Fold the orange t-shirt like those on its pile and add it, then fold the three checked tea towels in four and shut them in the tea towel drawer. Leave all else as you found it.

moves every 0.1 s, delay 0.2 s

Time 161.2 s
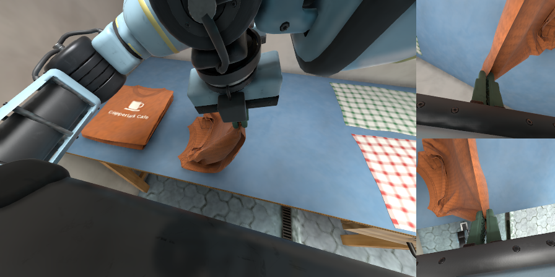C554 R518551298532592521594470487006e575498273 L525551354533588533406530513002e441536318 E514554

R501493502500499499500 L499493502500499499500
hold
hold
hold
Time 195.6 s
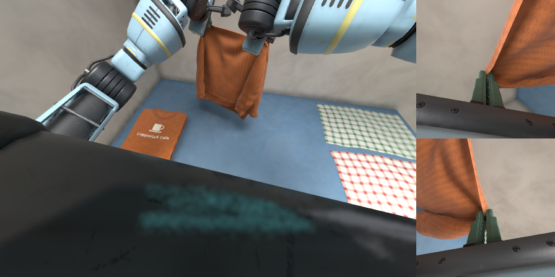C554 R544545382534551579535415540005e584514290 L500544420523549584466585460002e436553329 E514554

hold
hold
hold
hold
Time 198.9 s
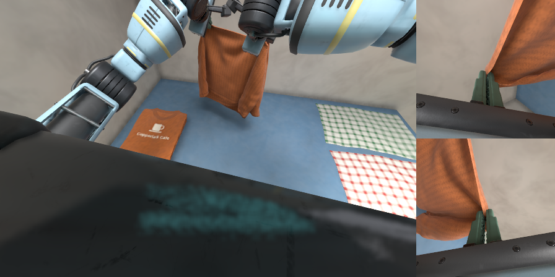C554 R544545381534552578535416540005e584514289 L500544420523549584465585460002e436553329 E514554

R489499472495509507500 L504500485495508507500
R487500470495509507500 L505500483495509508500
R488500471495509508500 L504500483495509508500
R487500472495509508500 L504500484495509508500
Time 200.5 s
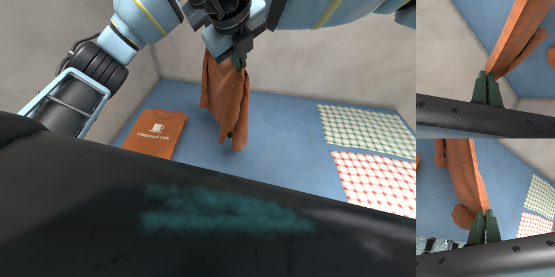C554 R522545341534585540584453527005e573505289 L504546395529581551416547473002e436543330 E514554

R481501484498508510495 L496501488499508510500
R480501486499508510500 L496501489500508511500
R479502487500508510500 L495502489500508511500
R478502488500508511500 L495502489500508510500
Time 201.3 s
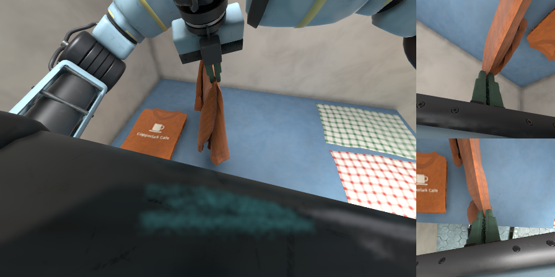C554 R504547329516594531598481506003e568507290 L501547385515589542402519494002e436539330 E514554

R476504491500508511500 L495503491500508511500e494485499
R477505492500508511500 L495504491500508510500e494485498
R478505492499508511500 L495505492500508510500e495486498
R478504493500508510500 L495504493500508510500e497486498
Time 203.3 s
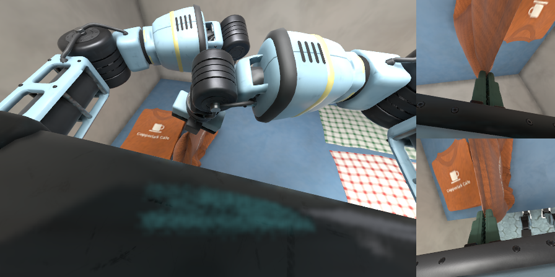C554 R490581318474590534591535477003e579531295 L504582373478587544409465523002e440535330 E514554

R526525493499500494500 L526524493499501494500
R526525493499500493500 L526524493498500493500
R526525493498500493500 L526525493498500493500
R526526493498500494500 L525526493499500493500
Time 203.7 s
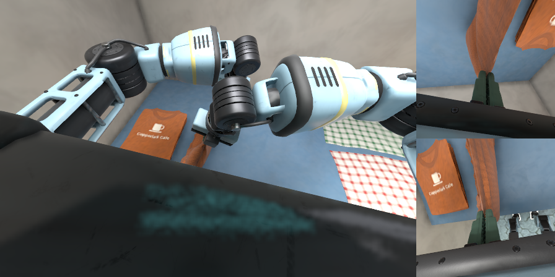C554 R502592314481593532593527476003e587534293 L516592370485589543407473524002e449541329 E514554

R525526493498500494500 L525526493499500494500
R524526494499500493500 L525526493499500494500
R524527494499500493500 L524526493498501493500
R523527493498500493500e507507497 L523527493498501493500
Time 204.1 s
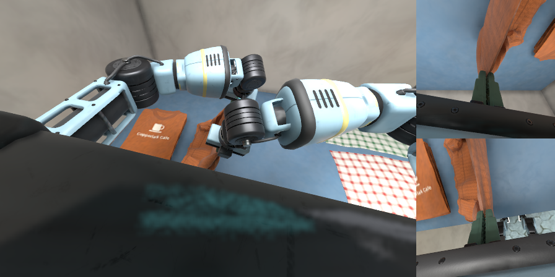C554 R512603311490595529595518476003e593538291 L527603367494591540405483524002e455549328 E514554

R523527494498501493500e506506498 L522527494499500493500
R522528494498500493500 L522528494499500493500
R522529494498500493500 L522529494498500493500
R521528494499500493500 L522527494498500493500
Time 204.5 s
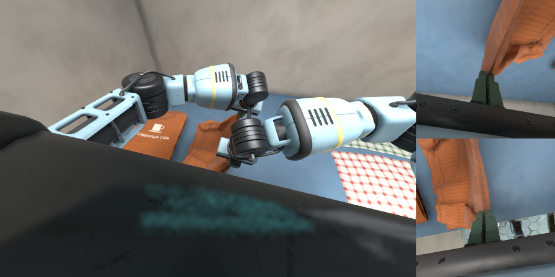C554 R522615308500596527596507475003e596542290 L537615364503592538403493525002e460556326 E514554

R521528495499500493500 L521528494499500493500
R521529495498500493500 L520529494499500493500
R520529495498500493500e500511499 L520529494498501493500
R519530495498500493500e498511499 L519529495498501493500
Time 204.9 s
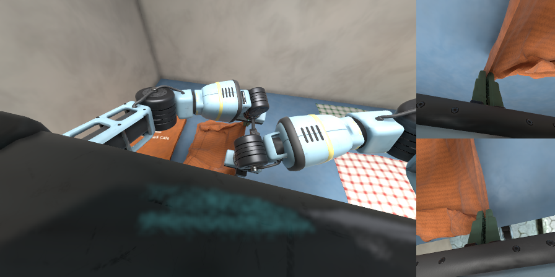C554 R531627306509596525597497475003e598548289 L546627361512593536403503525002e466564322 E514554

R518530495499500493500e498513499 L519530495499500493500
R519531495499500493500e498515499 L519531495499500493500
R518530495498500494500 L518530495498500493500
R514523496498500495500 L514523496499500494500
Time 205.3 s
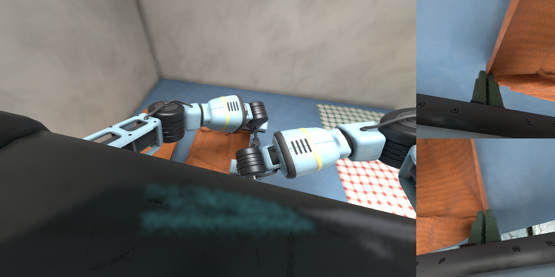C554 R540640304519596522596487475003e598553288 L554640359521592533404513525002e471572317 E514554

R509516497499500496500 L509515498499500496500
R504508499 L504508499
L502503499500500499500
R501500500
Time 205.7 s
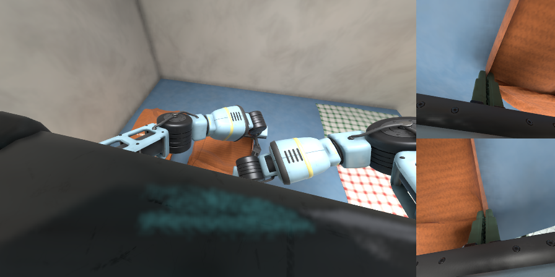C554 R545649302525595520595480476003e597559288 L560649358528591531405520525002e476577312 E514554

hold
R500500499500500499500
hold
hold
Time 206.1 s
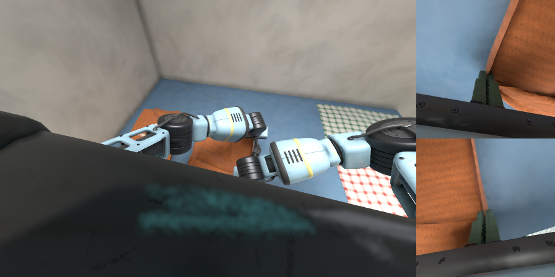C554 R545649302525595520595480476003e597559288 L560649358528591532405521525002e477578311 E514554

hold
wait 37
R503499500500501500527 L503499499500500500528
R506498499500501500532 L506497498499500500533
R507496498 L507496498500500501500
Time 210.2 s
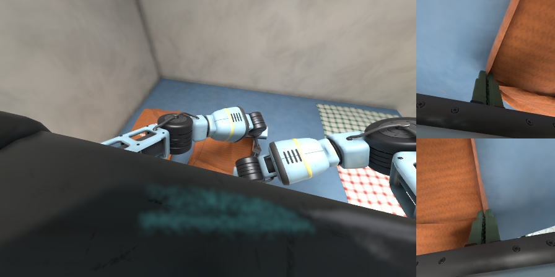C554 R545649302526594520595479476003e597559288 L560649358528591532405521525002e477578311 E514554

R505495498500500501516 L505495499500500502537
R504494500 L504494499
R503493500501500501504 L503492500500500501528
R502491499501500501500 L502492499501500501500
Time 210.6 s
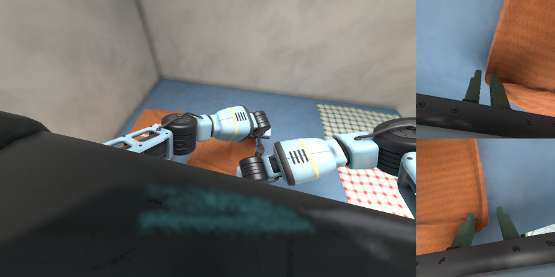C554 R548647301525595520595480475040e599558287 L562647357526591531405519525024e480576310 E514554

R502489500500499502500 L501489500501500502500
R504484501499499502500e510485497 L496484500499498502500
R507478501498498503505e514479494 L491478500497495503504
R510469501497497504500e522473488 L483470500495493505500
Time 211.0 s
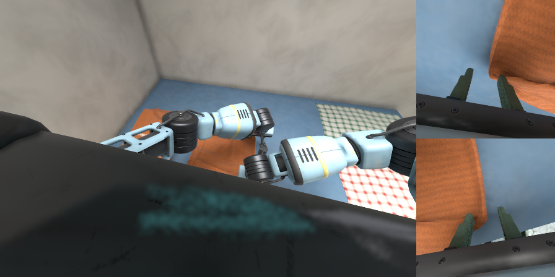C554 R549643301523595521595483476044e603555285 L563643357524592532405517524044e481574310 E514554

R513464502496496506500e527471483 L479464500494491506500
R515470502496495506500e526475481 L476470502494490506500
R516480502496495505500 L474481503494490505500
R517487503497496503500 L472486505496491503500
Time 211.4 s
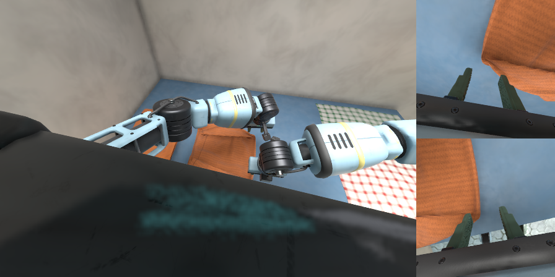C554 R553630302515597517597488481049e611544281 L556630357515595528401512512048e476568316 E514554

R517492503498496501500 L472490506497491501500
R517495503498495500500 L471493507497490500500
R518495504498495500500 L470493507497490500500
R518495504498495501500 L469493507498490501500e475495509
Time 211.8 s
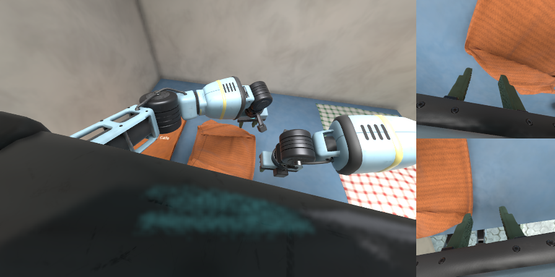C554 R560625303510598514599492488049e620539273 L544624359508597524400509498048e468565320 E514554

R518495504498495501500 L468494507498490501500
R518495504498495501500 L466495508497490500500
R518496504498496501500 L465496508497490500500
R518496504498496501500 L464496509498490501500
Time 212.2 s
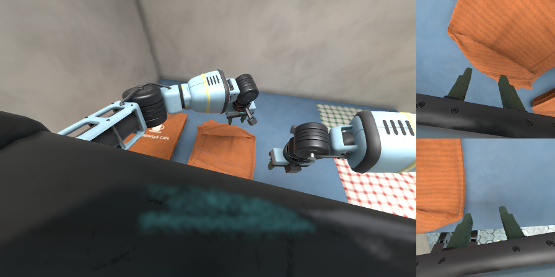C554 R568623304508599512600493496049e625537267 L530621362504598521402508483048e457564325 E514554

R519497504498495500500 L463496509498490501500
R519497504498495500500e507494489 L461496509497490500500
R519497504498495501500 L460496509497491500500
R519497505498495501500 L458496510498491500500
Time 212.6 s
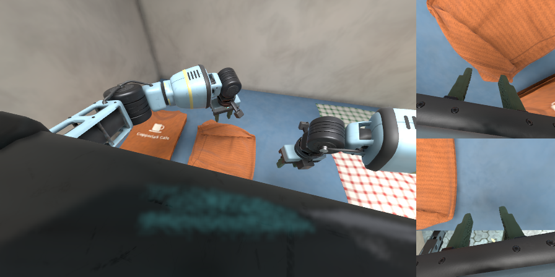C554 R576621306506599509600494503049e629535261 L514619366501598518405507468048e445564327 E514554

R519498505498495501500 L457497510498490501500
R519498505498496501500 L456498511497490501500
R520498505498496500500 L455498511497490500500e469494497
R520498505498495500500 L453498511498490500500
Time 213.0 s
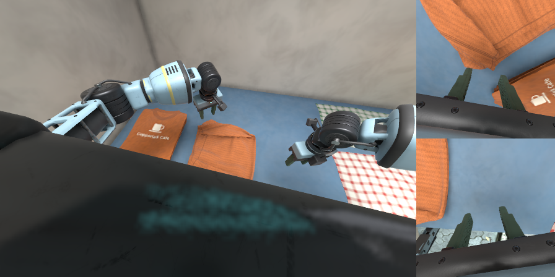C554 R584620308504600506599496511049e632534256 L496618370498599515411505455048e431564327 E514554

R520498505498495501500 L452498512498490501500
R521499505498495501500 L450499512497491501500
R521500506498495501500 L449499513497491500500
R521500506498495500500 L447499513498490500500
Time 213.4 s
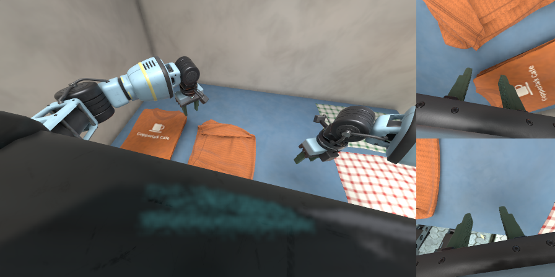C554 R593619310502600503598497518049e634534253 L476617375495599511419503442048e418562325 E514554

R520499505498496500500 L448500512498490501500
R517499504499497501500 L457500510498492501500
R512500503499497501500 L470500507499495500500
R506501502 L485500504
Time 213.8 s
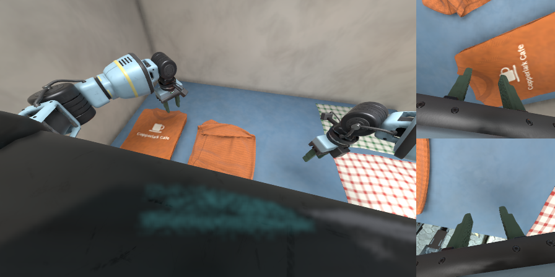C554 R601619312501600501597499524049e635535250 L454617380494600507428500431048e406561321 E514554

R502500501 L495500501500499500500
Re499496501
hold
hold
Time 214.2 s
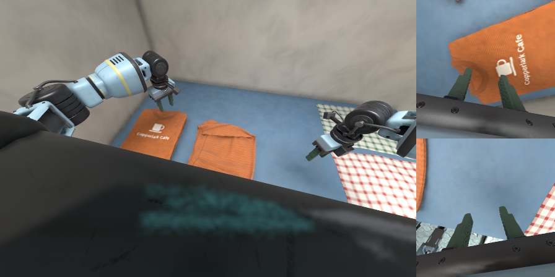C554 R604619313500600500596500527049e635536250 L448617382494600506430500429048e402561320 E514554

hold
hold
R499500501
hold
hold
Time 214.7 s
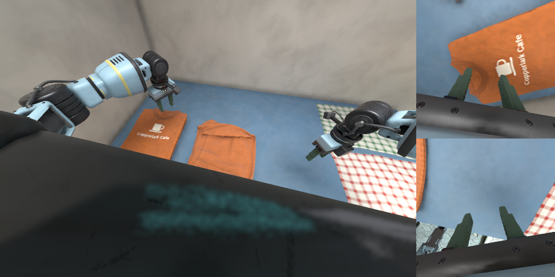C554 R604619313500600500596500527049e635535250 L448617382494600506430500429048e403561320 E514554

hold
B496502500
B485508500
B471515500
B462520500
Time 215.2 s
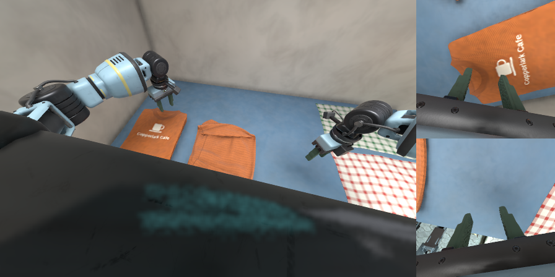C554 R603619313500600500596500527049e635535250 L448617382494600506430500429048e402561319 E514554

R496497496501500499500 B461521500
R499499500 B468517500
R502502503 B483509500
L504502504
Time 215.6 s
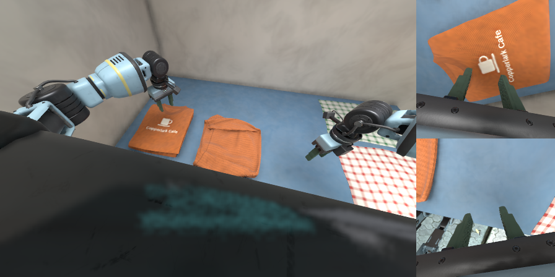C554 R604619313501600500596499527049e636535251 L448616382494600506430500429048e403561321 E514554

hold
hold
hold
hold
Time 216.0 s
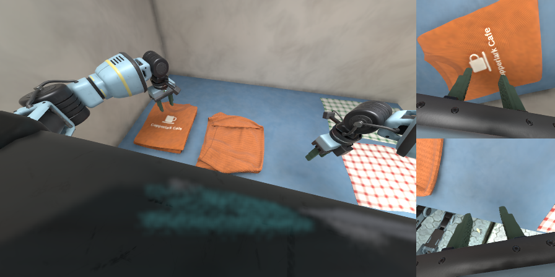C554 R603619313501600500596499527049e635535250 L448617382494600506430500429048e402561319 E514554

hold
hold
hold
hold
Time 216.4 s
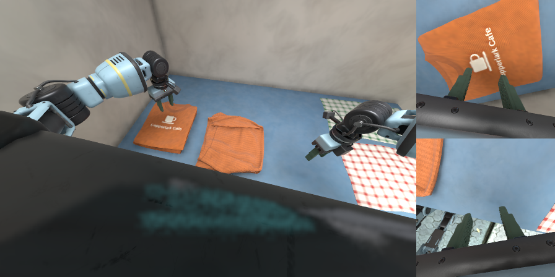C554 R603619313501600500596499527049e635535251 L448617382494600506430500429048e403561320 E514554

hold
R500499500 L500499500
L500498501
R500499500e504504499 Le496504503
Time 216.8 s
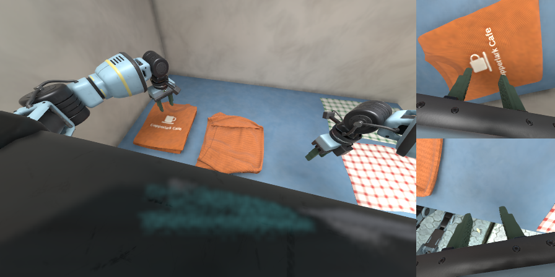C554 R603619313501600500596499527049e635535251 L448617382494600506430500429048e403561320 E514554

R500499500e507507499 L500499500e493508505
R500500500e508511499 Le492511506
R501494502e508510497 Le492508506
Re508512498 Le493511507
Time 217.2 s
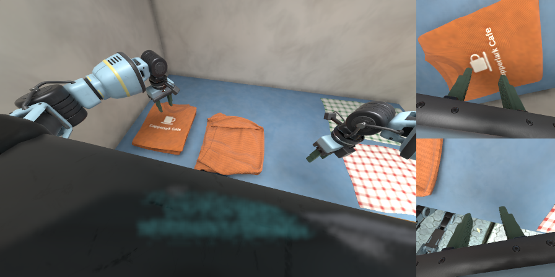C554 R602618310500600499596500527049e636534248 L447616379494600505430499429048e401561318 E514554

Re508515498 Le493515507
Re508517498 Le494515507
Re507518498 Le495516507
Re506519498 Le496517507
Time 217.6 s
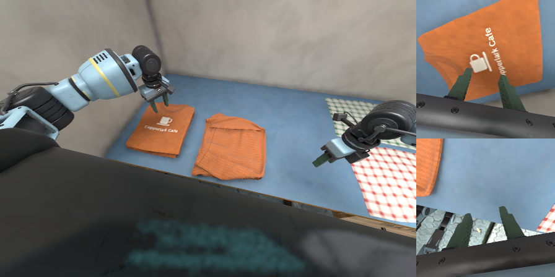C554 R601610302501600500596499527049e637533239 L445607371494600506430500429048e396558313 E514554

Re505519498 Le497517507
R500499500e504519498 Le498516507
Re504519499 Le499517507
Re503519499 Le499517507
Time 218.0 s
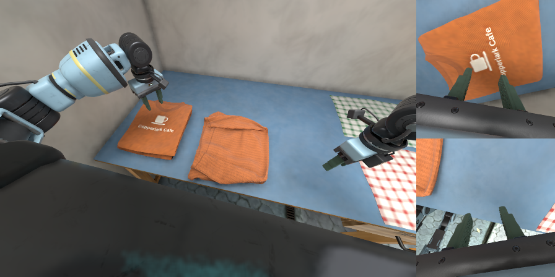C554 R599599295501600500596499527049e638530230 L443597363494600506430500429048e392555308 E514554

R500500500e502519500 L500500500e500517506
Re502518500 Le501516506
Re501517501 Le501515506
Re501517501 Le502515506
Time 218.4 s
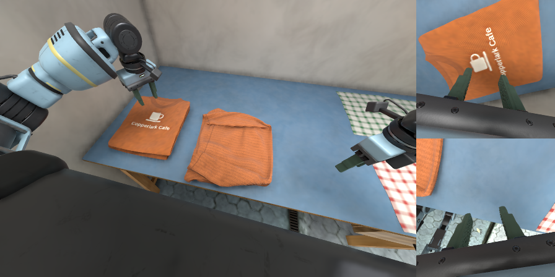C554 R597588289501600500596499527049e637527225 L442585358494600506430500429048e390551306 E514554

R500501500e501515501 L500501500e502512505
Re500511501 Le502509504
Re500508501 Le502508503
Re500507501 Le501507502
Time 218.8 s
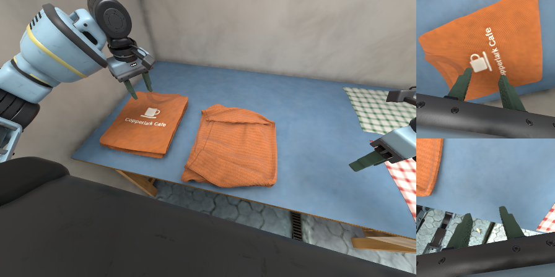C554 R596578286501600500596499527049e637525221 L441576354494600506430500429048e390548305 E514554

hold
L500502500
Re500502501 Le500502501
hold
